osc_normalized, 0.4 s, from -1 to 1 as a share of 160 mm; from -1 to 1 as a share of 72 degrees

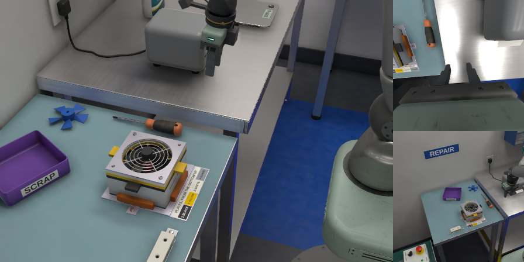R 470 -57 951, 10 -1 -100, -1 -100 0, 38. Base. Camera 191 894 1586, 24 -72 -65, -95 -32 0

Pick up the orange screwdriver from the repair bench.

[0.319, 0.427, -0.142, -0.001, -0.039, -0.007, 0.31, 0.000, 0.000, 0.000]
